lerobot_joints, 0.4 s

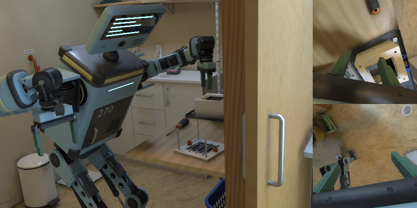R joints 108 104 -56 129 107 -104 39, 295 -467 172, 0 0 -100, -19 -98 0, 110. L joints 138 76 -85 119 -75 107 98, 399 379 187, -1 0 -100, -78 62 1, 58. Torso joints 353. Base. Camera 1112 -1091 542, -55 79 -26, 83 55 -7
{"right_j1.pos": 108.3, "right_j2.pos": 104.4, "right_j3.pos": -56.0, "right_j4.pos": 129.2, "right_j5.pos": 106.6, "right_j6.pos": -104.4, "right_j7.pos": 38.7, "right_grip.pos": 100, "left_j1.pos": 138.1, "left_j2.pos": 76.1, "left_j3.pos": -84.9, "left_j4.pos": 119.4, "left_j5.pos": -74.6, "left_j6.pos": 107.1, "left_j7.pos": 97.6, "left_grip.pos": 53, "t1.pos": 353.3, "forward.pos": 0.0, "left.pos": 0.0, "turn_left.pos": 0.0}

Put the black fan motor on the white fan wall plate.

{"right_j1.pos": 108.3, "right_j2.pos": 104.4, "right_j3.pos": -56.0, "right_j4.pos": 129.3, "right_j5.pos": 106.6, "right_j6.pos": -104.4, "right_j7.pos": 38.7, "right_grip.pos": 100, "left_j1.pos": 134.7, "left_j2.pos": 90.3, "left_j3.pos": -83.7, "left_j4.pos": 114.0, "left_j5.pos": -81.2, "left_j6.pos": 108.8, "left_j7.pos": 107.1, "left_grip.pos": 53, "t1.pos": 353.3, "forward.pos": 0.0, "left.pos": 0.2, "turn_left.pos": 0.0}
